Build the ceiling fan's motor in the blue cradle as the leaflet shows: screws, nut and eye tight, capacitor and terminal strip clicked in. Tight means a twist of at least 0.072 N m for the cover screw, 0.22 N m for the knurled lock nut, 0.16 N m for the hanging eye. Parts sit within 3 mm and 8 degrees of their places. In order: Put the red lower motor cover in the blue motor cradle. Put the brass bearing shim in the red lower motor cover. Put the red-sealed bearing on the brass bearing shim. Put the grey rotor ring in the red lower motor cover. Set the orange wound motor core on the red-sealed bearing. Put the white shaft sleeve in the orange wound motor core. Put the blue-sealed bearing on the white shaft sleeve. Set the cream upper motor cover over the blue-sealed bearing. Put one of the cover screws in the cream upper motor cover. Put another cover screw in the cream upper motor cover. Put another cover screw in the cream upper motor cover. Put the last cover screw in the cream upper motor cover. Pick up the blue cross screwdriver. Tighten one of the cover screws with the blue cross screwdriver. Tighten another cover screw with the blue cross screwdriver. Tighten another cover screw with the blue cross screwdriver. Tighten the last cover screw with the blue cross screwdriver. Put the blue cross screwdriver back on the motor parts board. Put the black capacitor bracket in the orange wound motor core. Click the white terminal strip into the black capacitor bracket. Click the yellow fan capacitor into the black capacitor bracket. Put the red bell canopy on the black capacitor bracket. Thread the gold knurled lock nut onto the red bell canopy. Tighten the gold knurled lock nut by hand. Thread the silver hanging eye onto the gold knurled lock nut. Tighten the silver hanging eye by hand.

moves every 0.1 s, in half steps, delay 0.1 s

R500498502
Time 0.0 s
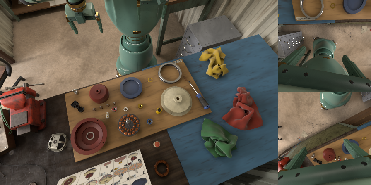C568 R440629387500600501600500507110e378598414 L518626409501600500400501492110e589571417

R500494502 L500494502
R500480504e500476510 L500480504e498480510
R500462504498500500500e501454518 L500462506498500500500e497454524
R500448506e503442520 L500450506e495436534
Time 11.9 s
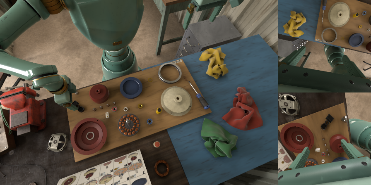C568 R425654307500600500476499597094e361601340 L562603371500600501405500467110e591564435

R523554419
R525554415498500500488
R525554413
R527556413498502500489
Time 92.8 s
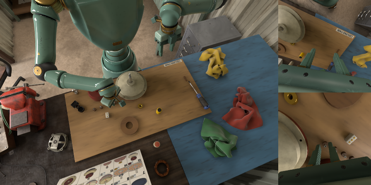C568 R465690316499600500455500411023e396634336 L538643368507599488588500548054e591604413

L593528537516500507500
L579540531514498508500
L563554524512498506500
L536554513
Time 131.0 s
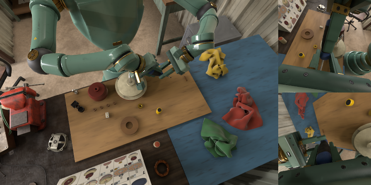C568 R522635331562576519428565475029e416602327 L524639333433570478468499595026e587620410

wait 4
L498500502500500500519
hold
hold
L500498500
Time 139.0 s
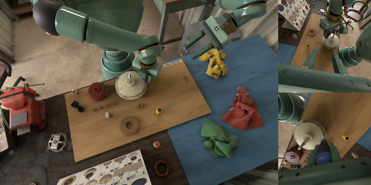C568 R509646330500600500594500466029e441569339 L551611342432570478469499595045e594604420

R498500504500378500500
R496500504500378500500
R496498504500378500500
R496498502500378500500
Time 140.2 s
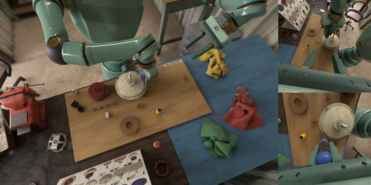C568 R508646331501600501431500572029e435595332 L551611342432570478469499595045e594604420

R502498498498376500500
R502500498498376500500
R502498498498378500500
R502498500498378500500
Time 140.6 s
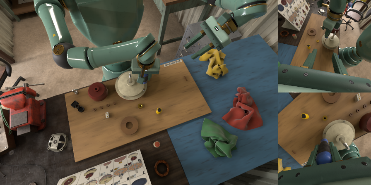C568 R508646330501600500400501490029e437603332 L551611342432570478469499595045e594604420

R502498500498378500500
R504500500498378500500
R504498500498378500500
R502498502498376500500e508518508
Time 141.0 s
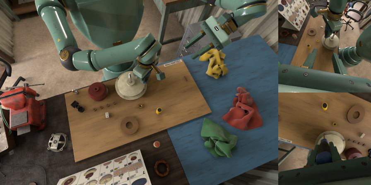C568 R508646330500600500445500416029e439610334 L551611342432570478469499595045e594604420

R502500504498378500500e502504502
R502500500500386500500
R500500500500420500500
R500502500500458500500
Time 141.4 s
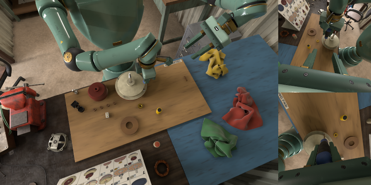C568 R509646330501600500529500404029e440613336 L551611342432570478469499595045e594604420

R500502504498484500500
hold
hold
hold
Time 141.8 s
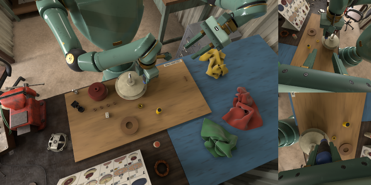C568 R509647330501600500547499412029e441615337 L551611342432570478469499595045e594604420

R498500500
R496506502
R496512504
R498514502
R498512498502524500500
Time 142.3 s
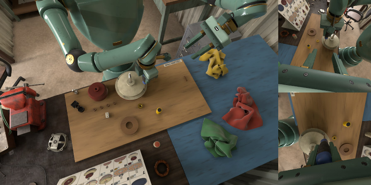C568 R508649331500600500547500412029e440616337 L551611342432570478469499595045e594604420

R498510500500566498500
R498510500500598500500
R498510498502608500500
R496508498502610500500
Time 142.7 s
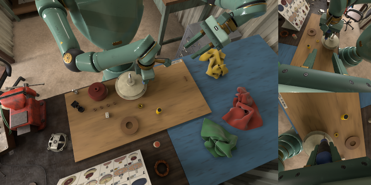C568 R508649330501600500509499400029e439613335 L550611343432570478469499595045e594604420

R496508502500610500500
R496508502500610500500
R494508500502610500500
R494508502502610500500
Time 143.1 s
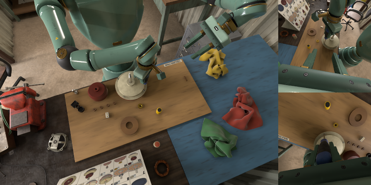C568 R508649330501600499435500424029e437606333 L551611342432570478469499595045e594604420

R496508502502612502500
R496508504502610502500
R496508504502610502500
R496508504502610502500
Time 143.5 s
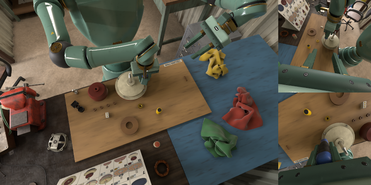C568 R507649331501600500400501492029e435599331 L551611342432570478469499595045e594604420

R498508506502610502500
R498510506502610502500
R498510502504612502500
R498508502504610502500
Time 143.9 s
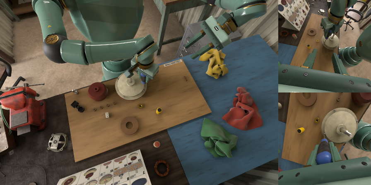C568 R507649331502600499425502566029e435591331 L551611342432570478469499595045e594604420

R498508502504610502500
R500510504502610502500
R500508504502610502500
R500508504502610502500
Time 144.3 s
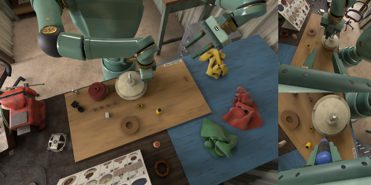C568 R508649331502600500494501600029e435584333 L551611342432570478469499595045e594604420

R500508500504612502500
R500508500504612502500
R500508502502610502500
R500508502500610502500
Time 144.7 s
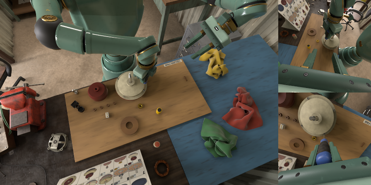C568 R508649331502600500567499574029e437577335 L551611342432570478469499595045e594604420

R498508500502610502500
R498508498502610502500
R498508498502610502500
R496506498502610502500
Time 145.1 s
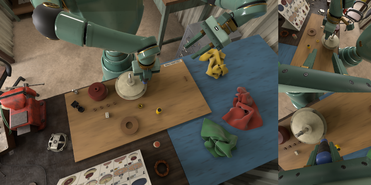C568 R509649331502600500600498494029e441569340 L551611342432570478469499595045e594604420

R496506500500610502500
R494506498500612502500
R498506498500610504500
R496506498500586504500
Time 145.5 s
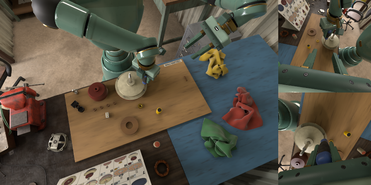C568 R509649331502600500573498432029e443564343 L551611342432570478469499595045e594604420

R494506500498544502500
R494506500498514502500
R496506500
hold
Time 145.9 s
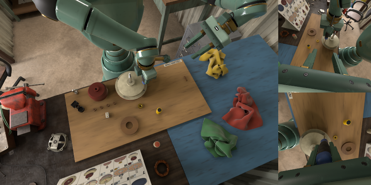C568 R509649331502600500541499409029e444561346 L551611343432570478469499595045e594604420

R498496500500500500500
R496488500500500502500
R498486500500474504500e492514486
R500490504498428502500
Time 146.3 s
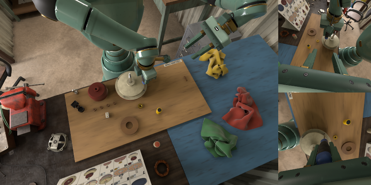C568 R508648330502600500541499409029e444561346 L551611342432570478469499595045e594604420

R500496502500396500500
R500498504500384500500
R500500504500384500500
R500500506500384500500
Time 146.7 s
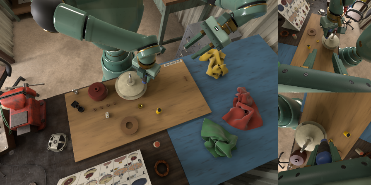C568 R509647331501600500588499453029e440567340 L551611342432570478469499595045e594604420

R498500504500384500500
R498498502500384500500
R498498506498382502500e494530488
R496498504498384500500
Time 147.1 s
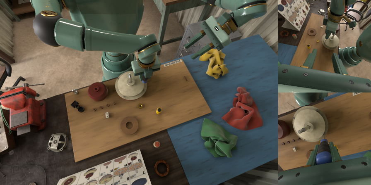C568 R508647331501600500593499536029e437576335 L551611342432570478469499595045e594604420

R496500502500384500500
R498500502500382502500
R498500502498382502500
R496498502498384500500
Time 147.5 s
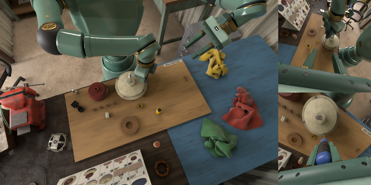C568 R508647332501600500534500594029e436583333 L551611342432570478469499595045e594604420

R496498500500384500500
R496498498500382500500
R498500496500382500500
R498500498498382500500
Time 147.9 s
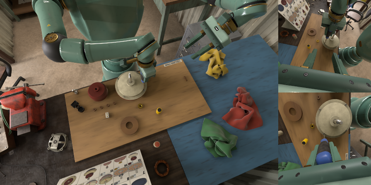C568 R507647332501600500452500587029e435592331 L551611342432570478469499595045e594604420

R498498498498384500500
R500498498498384500500
R502498498498382500500
R502500498498384500500e508528506
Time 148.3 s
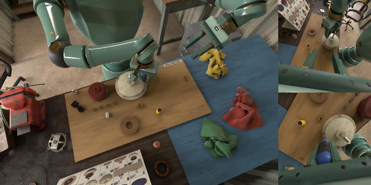C568 R507647331501600500402501520029e435600331 L551611342432570478469499595045e594604420

R500500500498404500500
R500502502498444500500
R500502500500474500500
hold
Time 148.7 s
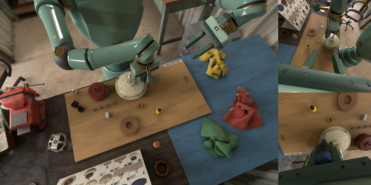C568 R507647330501600500410501455029e436605332 L551611342432570478469499595045e594604420

hold
hold
R500502502
R502508500
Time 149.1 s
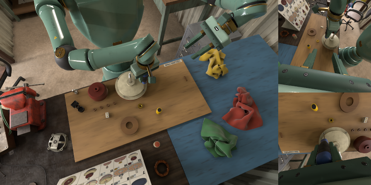C568 R507647330501600500412501452029e436605333 L551611342432570478469499595045e594604420

R504512500
R502512502
R500512502500524500500
R498514502500566500500
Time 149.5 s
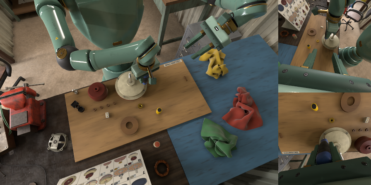C568 R508649330501600500412501453029e437606333 L551611342432570478469499595045e594604420

R498514504500598500500
R496512502502610500500
R498512504502610500500
R498510504502610500500
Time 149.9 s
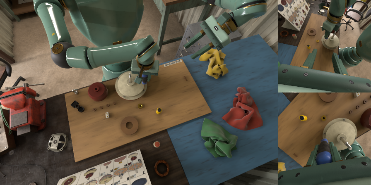C568 R507649331501600500402501520029e436601332 L551611343432570478469499595045e594604420

R498510506502610500500
R498510506502608500500
R500510506502610500500
R500508504504612500500
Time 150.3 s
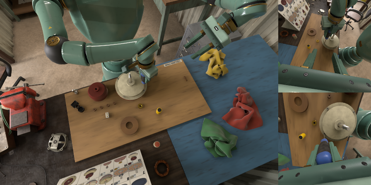C568 R508649331501600499445502584029e435594331 L551611342432570478469499595045e594604420

R500508504504610500500
R502508502504610500500
R500508502504610500500
R502508504502610500500
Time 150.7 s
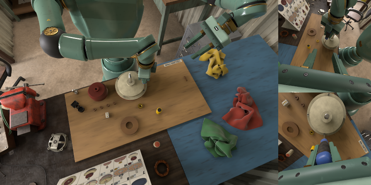C568 R508649331501600499531500595029e436584333 L551611342432570478469499595045e594604420

R502508502502610500500
R502508502502610500500
R502508500502610500500
R502508500502610500500
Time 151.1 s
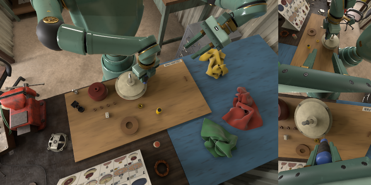C568 R509649331501600499590500544029e438577335 L551611342432570478469499595045e594604420

R502508498502610500500
R500506496502612500500
R500506498500610500500
R498506498500610500500
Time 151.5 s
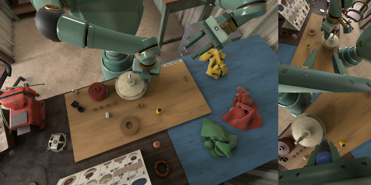C568 R509649331501600500597499476029e440573338 L551611342432570478469499595045e594604420

R498506500498610500500
R496506500498612500500
R496506500498588500500
R496506498500544500500
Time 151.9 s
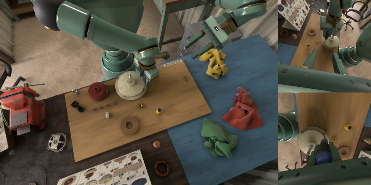C568 R509649331501600500552499415029e443566342 L551611342432570478469499595045e594604420

hold
hold
hold
R500492502
R498486502498492502500
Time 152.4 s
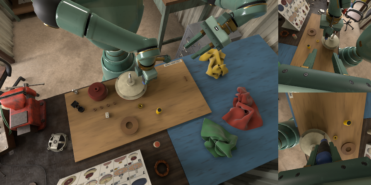C568 R509649330501600500543500410029e443565343 L551611342432570478469499595045e594604420

R500486502498452502500
R498494502500410500500
R498498504500388500500
R498498504500384500500
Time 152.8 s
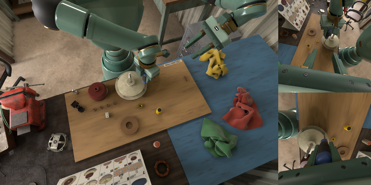C568 R509647331501600499570499429029e441566341 L551611342432570478469499595045e594604420

R502498504500384502500
R502500506500384502500e493536484
R498500504500382500500
R496498504500384500500
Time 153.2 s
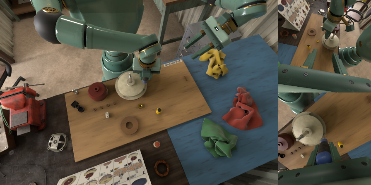C568 R509647331500600500600500506029e439574337 L551611342432570478469499595045e594604420

R496498502500384500500
R496500504498382500500
R496500502498384500500
R498498502498384502500
